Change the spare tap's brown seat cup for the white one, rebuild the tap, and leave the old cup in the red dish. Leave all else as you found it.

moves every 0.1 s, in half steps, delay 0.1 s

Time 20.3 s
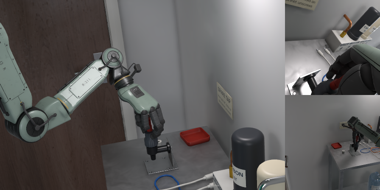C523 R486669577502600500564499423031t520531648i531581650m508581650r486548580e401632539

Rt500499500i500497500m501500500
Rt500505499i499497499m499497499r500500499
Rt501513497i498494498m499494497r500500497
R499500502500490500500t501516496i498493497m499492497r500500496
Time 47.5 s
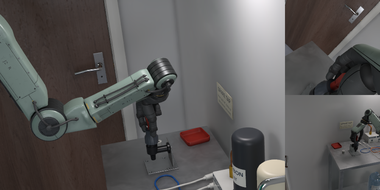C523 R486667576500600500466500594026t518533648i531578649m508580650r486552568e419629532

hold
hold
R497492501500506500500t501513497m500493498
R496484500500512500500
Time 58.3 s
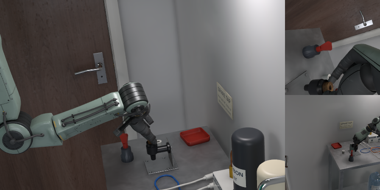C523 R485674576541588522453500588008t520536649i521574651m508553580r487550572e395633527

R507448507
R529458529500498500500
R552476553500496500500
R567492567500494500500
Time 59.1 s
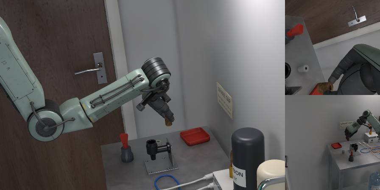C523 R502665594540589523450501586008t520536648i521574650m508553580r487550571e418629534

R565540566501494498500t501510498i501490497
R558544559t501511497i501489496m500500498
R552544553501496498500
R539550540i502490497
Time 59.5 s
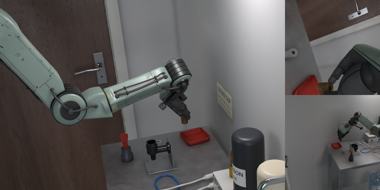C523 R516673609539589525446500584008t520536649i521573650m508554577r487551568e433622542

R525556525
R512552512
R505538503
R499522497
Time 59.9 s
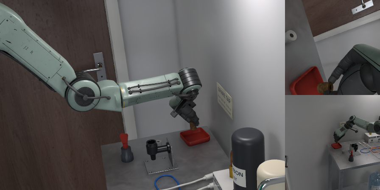C523 R523684615539588526445500584008t520537648i522573650m508554576r487551568e442616547

Rt502508498i501492498r499501499
Rt501505499i500495499
R500500500t501504499m500500501r500500501
Rm500500502r500499502
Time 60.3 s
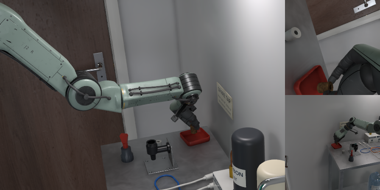C523 R523687615540588526445500584008t520537648i521574650m508554576r486552567e442616547

R500510500m500499503r500499503
R500522500r500499502
R500526500
R500524500i501495499
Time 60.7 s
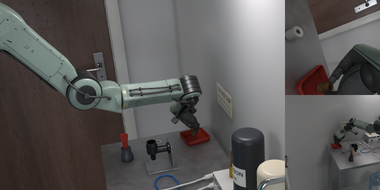C523 R522690615539588526445500584008t520536648i521574650m508553579r486551570e443615547

R500518500t500502500i500498500
R500508500500498500500t500499500i499500500
Ri500501500
R498500499500502500500t500499500
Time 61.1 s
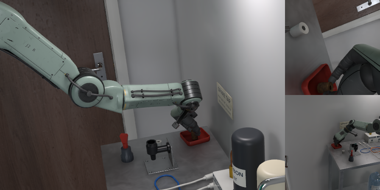C523 R523693615539588526445500583009t520535649i521574651m508553579r486550570e445614548

R500500500t500499500i500501500
R500500500500500500500t500498500i499502500
Rt500495500i499506500m500500501r500500501
Rt500495500i499507499m500501504r500499505
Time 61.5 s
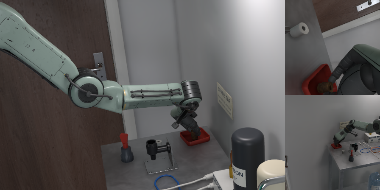C523 R523693615540588526445500584012t520534649i521576651m508553579r486550570e444614548

Rt500497500m500501505r500499506
Rm500501505r500499506
Rr500499504
R498490499m500500503r500499503
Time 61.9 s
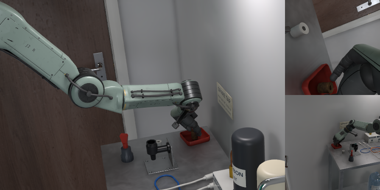C523 R523693615539588526445500584020t519529649i520583650m508554584r486549577e444614548

R495478497
R490460494m499500502
R482444491500504500500m499500502
R470448491499512502500t500499500i500501500
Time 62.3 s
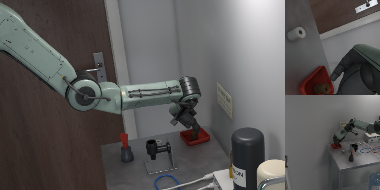C523 R521688615540588526445500584020t519529649i520583650m508553587r486548579e441616547

R455466489499522502500m500499502
R445482490499528502500
R438494490499532502500
R436500489501536503500
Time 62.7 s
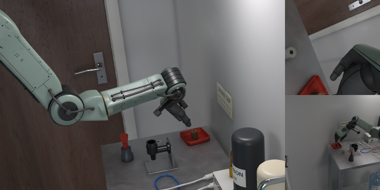C523 R513680612542589519458500591021t519528649i520584650m508553589r486548580e427625542

R436502489502538501500
R436500489500538500500
R436502489499536502500
R438504490499534502500
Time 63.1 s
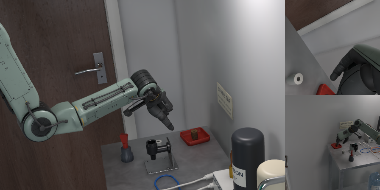C523 R499680609545589507485500599021t519528649i520584650m508552590r486548580e407632536

R447502491500530500500
R456502492502526501500
R468502495502518501500
R482500496500512500500
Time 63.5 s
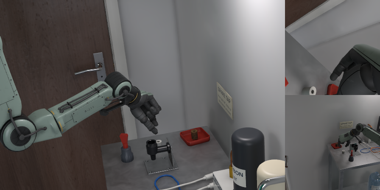C523 R487680606544590496509500600021t519528649i520584650m508552590r486548580e393634530

R492500498
hold
hold
R502502501
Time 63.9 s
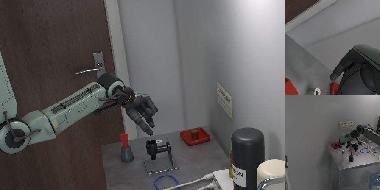C523 R484680605544590494514500599021t519528649i520584650m508552590r486548580e390634528

R504510500t500501500
R508520498t500505499i500496499m500500499r500500499
R514532497499500502500t500501500i500499500m500500501r501500500
R519542495t500501500i500499500m501500500
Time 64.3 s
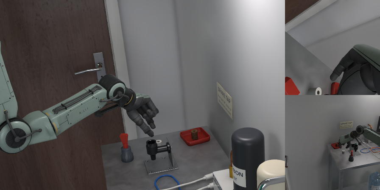C523 R485683605544590494514500599019t519530648i520583650m508552589r486548579e391634528

R516542496t500504499i500496499m500500498r500500499
R511536497t500500501i499500500m500501500r500500501
R508528498t500501500i500499500m500500501r499500500
R505520499t501504499i501496499m500500499r500500498
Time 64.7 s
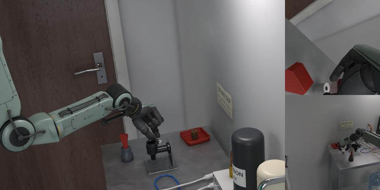C523 R489692605543590494514501599015t519533648i520581649m508552588r487548579e393634530

R500510500t500498500i500500501m500500501r500500501
R500502500r500500501
Rt500496501i499503501
Rt500501501i500498500
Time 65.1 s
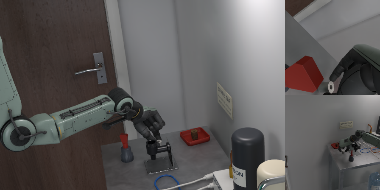C523 R489694605543590494514500599017t519531648i520582650m508552589r487548580e394634530

Rt500505500i500494500
Rt500506500i501494500
Rt500506500i501494500
Rt500504500i501494500
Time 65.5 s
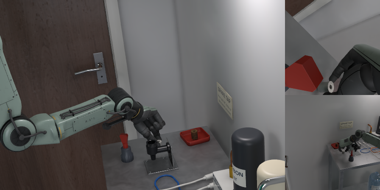C523 R489694605543590494514500599011t519534649i521577650m508553590r486548580e394634530

Rt500500499i500498500
Rt500504498i500495498m500500499r500500499
Rt501509498i501491497m500499496r500500497
Rt501512497i502489496r500500496
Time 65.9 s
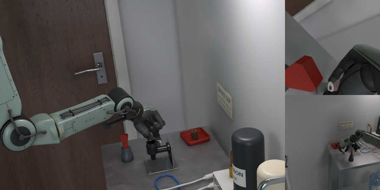C523 R489694605543590494514500599009t519536648i521574650m508553590r486548579e394634530

Rm500500496r500500496
Rt501512497m500500496r500500497
Rm500500496r500500497
Rm500500496r500501497
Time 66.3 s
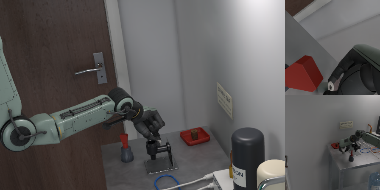C523 R489694605543590494514500599007t519537648i521574650m508552584r486548575e394634530

R500498500
R500486500m500500496r500501497
R500470500
R498450499m500500497r500501497
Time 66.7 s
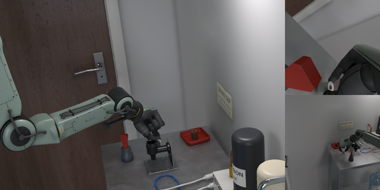C523 R490693605543590494514500599007t519537648i521574650m508552580r486549571e394634530

R498432496500498500500m500501498
R497418482500488500500
R494418464500478500500t502511497m500501499r500502499
R494434449500470500500
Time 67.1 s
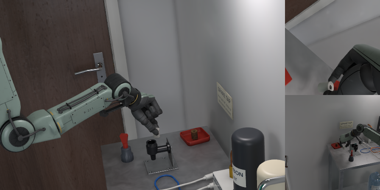C523 R489676602544590497508500600007t519537648i521574650m508553577r486550568e393634529

R492454441499466502500
R491468438499464502500
R493474439499462502500
R493476439499462502500
